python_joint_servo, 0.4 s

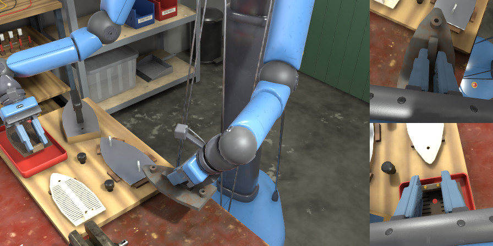R joints 26 26 61 44 -94 81, 580 -286 875, 20 68 -71, 96 -29 0, 31. L joints 9 14 87 44 -105 90, 514 133 915, -3 -68 -73, -100 3 1, 14. Torso joints 735. Base. Camera 1129 570 1623, -67 -45 -59, -55 84 -1
right.servo_j([0.456, 0.446, 1.069, 0.777, -1.647, 1.412])
right.gripper.move(0.031)
left.servo_j([0.157, 0.248, 1.510, 0.769, -1.839, 1.566])
left.gripper.move(0.014)
torso.move(0.735)
base.move(0.000, 0.000, 0.000)

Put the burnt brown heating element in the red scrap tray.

right.servo_j([0.459, 0.471, 0.910, 0.773, -1.551, 1.315])
right.gripper.move(0.000)
left.servo_j([0.160, 0.247, 1.518, 0.773, -1.845, 1.569])
left.gripper.move(0.000)
